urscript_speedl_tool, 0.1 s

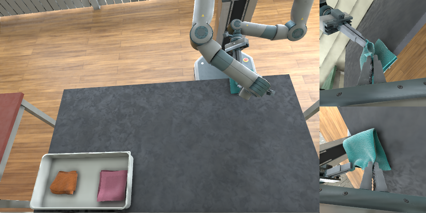R 333 994 611, 0 82 57, -53 48 -70, 4. L 341 1001 723, 0 36 -93, -69 67 26, 5. Base. Camera 1056, -11 89 45, 99 12 0

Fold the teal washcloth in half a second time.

speedl(in_tool([-0.027, 0.031, 0.026, -0.02, 0.03, -0.69]), a=5) # right
rq_move(250) # right
speedl(in_tool([0.012, 0.051, 0.011, -0.01, -0.04, 0.65]), a=5) # left
rq_move(248) # left
set_base([0.000, 0.000, 0.00])
